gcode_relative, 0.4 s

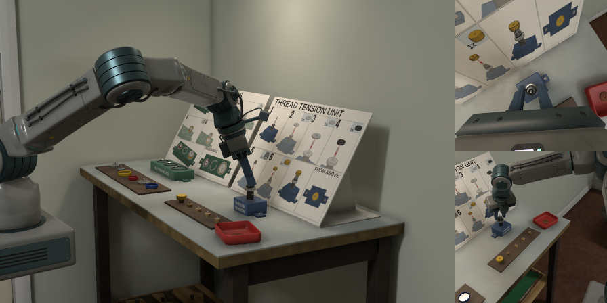R 606 -211 86, 29 -18 -94, -54 -84 -1, 26. Camera -390 -1490 469, 58 80 -19, 81 -59 0

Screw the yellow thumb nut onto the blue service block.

G91 G1 X0.0 Y-0.1 Z12.8 A0.0 B0.0 C0.0 S33.1
